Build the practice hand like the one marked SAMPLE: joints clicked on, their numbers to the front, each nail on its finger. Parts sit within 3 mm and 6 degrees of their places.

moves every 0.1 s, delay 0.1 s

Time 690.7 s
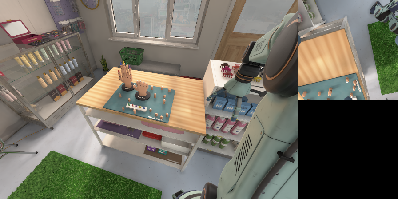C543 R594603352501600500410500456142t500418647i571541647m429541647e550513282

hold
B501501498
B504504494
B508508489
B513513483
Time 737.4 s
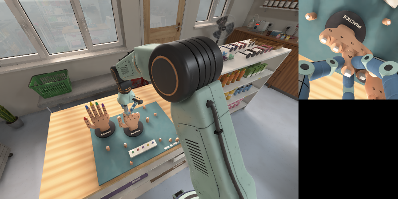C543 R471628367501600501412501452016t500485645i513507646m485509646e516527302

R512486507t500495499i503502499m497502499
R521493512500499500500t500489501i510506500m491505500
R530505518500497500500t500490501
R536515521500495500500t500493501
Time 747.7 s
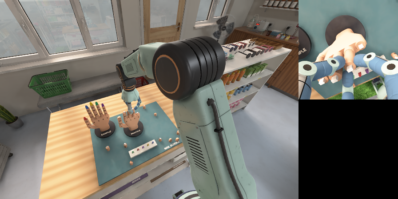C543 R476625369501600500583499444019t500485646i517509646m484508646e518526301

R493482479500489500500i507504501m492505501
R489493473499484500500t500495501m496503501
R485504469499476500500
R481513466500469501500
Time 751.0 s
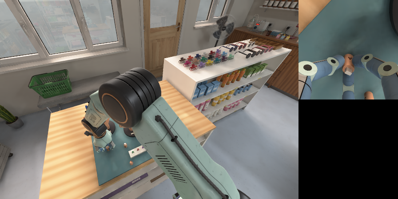C543 R439669332500600500570500572014t500486647i513507647m487508647e490543300

R500498500m521488486
R501490500i480488486
R502479500500499500500i480488487
R506469501500494499500
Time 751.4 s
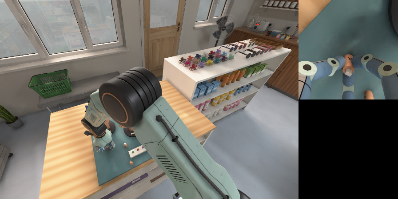C543 R440666332500600500570500572012t500486646i512507646m487507646e492540298

R511461504500487500500
R516461506500475500500
R519463508500465499500
R520468510500460499500
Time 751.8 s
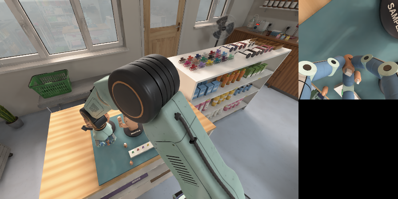C543 R445649334500600501547500588012t500486646i512507646m487507646e501530295

R520471511500458500500
R520473512500458500500
R521474513500457499500
R521476514500457499500
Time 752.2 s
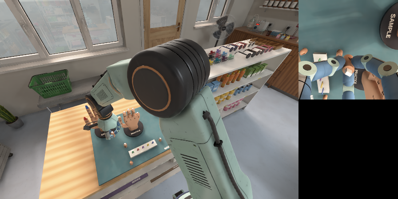C543 R454637338500600501486499599012t500486646i512507646m487507646e510524292

R521476516500458499500
R521477518500458499500
R521478519500457499500
R521480520500458500500
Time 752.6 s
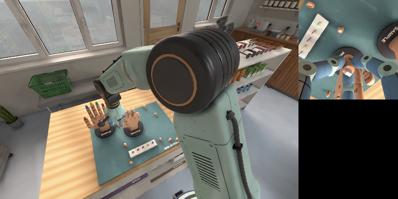C543 R463626346500600500430500572012t500486646i512507646m487507646e517521291

R521481522500457500500
R521481524500457500500
R520484525500457499500
R519487527501458499500
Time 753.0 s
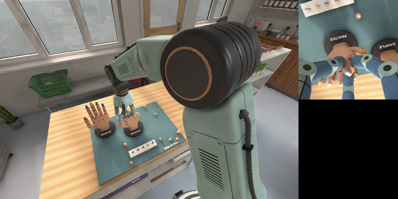C543 R473618355500600500401500516012t500486646i512507646m487507646e521520292

R519491530501460499500
R517499530500467500500
R514509528500477500500
R510519521500486499500
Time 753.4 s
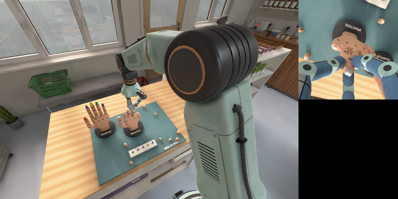C543 R481616368500600500407500464012t500486646i512507646m487507646e522523299

R505525513501493499500
R502522506501497500500
R501514502
R500507500
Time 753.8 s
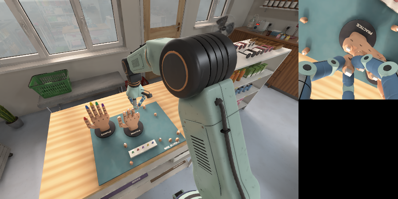C543 R483625373501600500411501454012t500486646i512507646m487507646e520527303

hold
hold
hold
hold
R500505500500499500500
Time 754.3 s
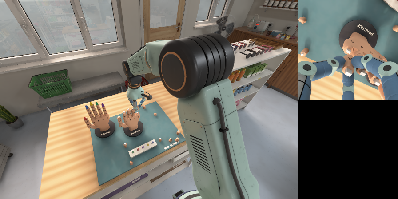C543 R483626373501600500411501454012t500486646i512507646m487507646e520527303

R500510500500498500500
R500513500500498500500
R500512500
R500511499500499500500
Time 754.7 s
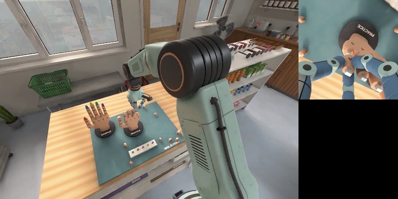C543 R483630373501600500412501452012t500486646i512507646m487507646e519528305

R500510499
R500509500
R500507500
R500504500
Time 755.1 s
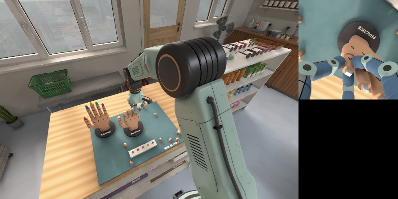C543 R483634373501600500412501452012t500486646i512507646m487507646e519529306

hold
hold
R500505500t500523486i471484478m529482477
R500508500t500528481i465481470m535479469
R500511500t500529480i465480468m535479468
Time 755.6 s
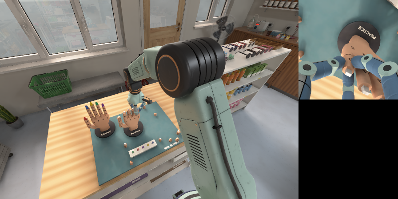C543 R483634373501600501412501452012t500487646i512507646m488507646e518529306

R500513500
R500513500
R500514500
hold
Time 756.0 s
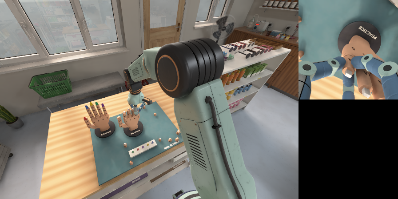C543 R482635373500600501412501452011t500487645i511507645m488508645e518529307

hold
R499509500
R499504500
R500501500
R500499500
R500499500
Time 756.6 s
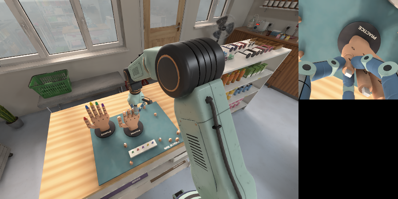C543 R483634373501600501412501452011t500487645i511507645m488508645e519529306

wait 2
R500499500
Rt500522486i472484478m528483478
R500500500t500508496i489494494m511494494
R500499500t500499500i501500500m499500500
R501492500t500497500i502501500m498501500
R503483499t500497500i503502500m497502500
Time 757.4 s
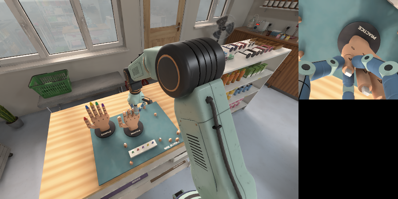C543 R483633372501600500412501452016t500484646i514508646m485509646e519529305

R510476496
R519476492
R530482487t500498500i502501500m499501500
R538491481t500497500i502501500m498501500
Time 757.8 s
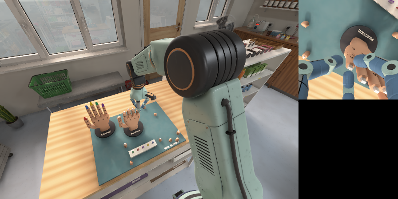C543 R491624369501600501412501452021t500482646i516509646m484510646e525523299

R540503475500501500500t500497501
R536513470i502501501
R528521466499501500500m499500501
R518527464
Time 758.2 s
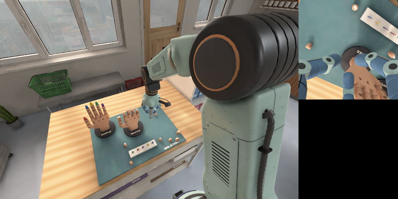C543 R506628357500600501412500453026t500479646i518510647m482511646e531517289

R504531463500501499500
R492532463500502499500
R481532465
R474531468499501501500
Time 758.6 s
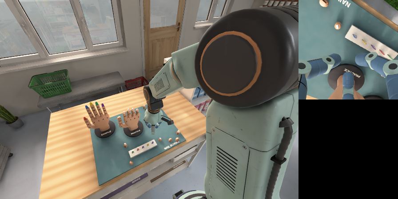C543 R503642341501600501411501455026t500479647i518510647m482511647e530516287

R469528472
R466526475
R468522480
R474518485
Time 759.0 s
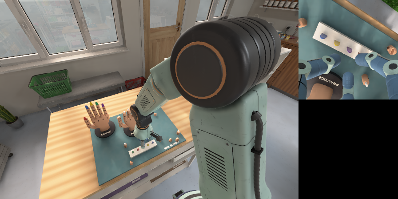C543 R490653330500600500411500455026t500479647i518510647m482511647e521520291

R483514491
R492510496
R498505499
R500502500
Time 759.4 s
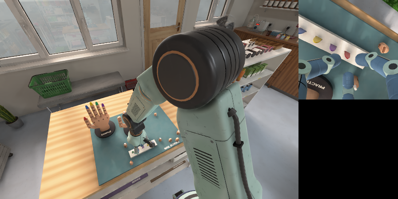C543 R485658328500600500411500455026t500479647i518510647m482511647e517522293

hold
hold
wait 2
Rt500519496i497498500m503498500
Rt500526487
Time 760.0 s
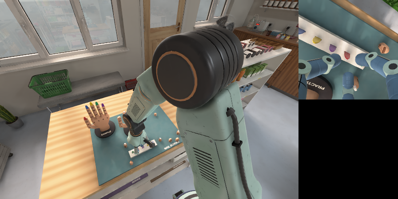C543 R485658328500600500411500455026t500480646i518510647m482511647e517522293

Rt500530478
Rt500527474
Rt500520478
Rt500515482
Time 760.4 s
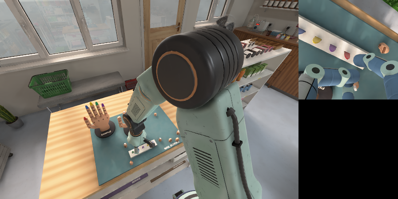C543 R485658328499600500411500455020t500518621i515509647m484509647e517522293

Rt500507485
hold
Rt500500495
Rt500499496
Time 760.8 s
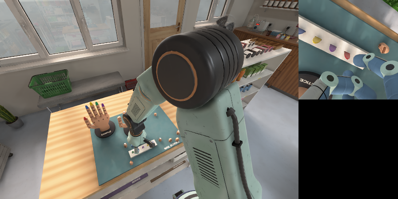C543 R485658328499600500411500455027t500528603i515508647m485509647e517522293

Rt500499497
hold
Rt500499500
R500504502t500499500
R500509505t500500499
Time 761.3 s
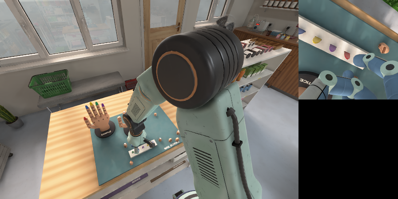C543 R485659328499600500411500455026t500527600i515508647m485509647e517523294

R500514504t500500498
R500517502
R500516501t500500499
R501514500
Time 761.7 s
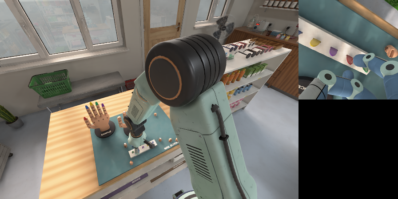C543 R485665329500600500411500455026t500527598i515508647m485509647e513526298

R501508500t500501501
R500503500t500501502
Rt500501503
hold
Rt500500502i497499500m503499500
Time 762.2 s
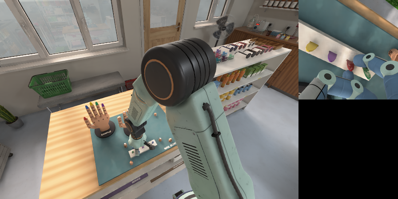C543 R485668329499600500411499455026t500528601i515508647m485509647e512528300

Rt500500501
Ri497499500m503499500
Rt500500499i497498500m502498500
Rm502498500
Ri498498500m502498500
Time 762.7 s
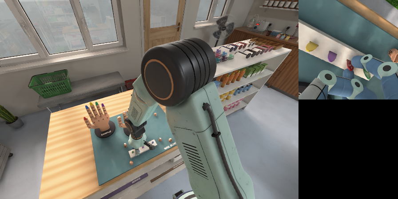C543 R485668329499600500411499455021t500528601i511507647m488507647e512528300

Rt500500501i497498500m503499500
Rt500500501m503499500
Rt500500499i497498500m503498500
Rt500499499m503498499
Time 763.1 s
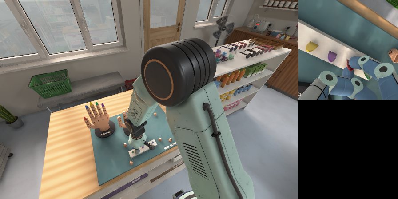C543 R485668329499600500411499455016t500528602i508505647m491505647e512528300

hold
Rt500500499i498500499m503499499
Ri497500499m504498499
R500499500i497500498
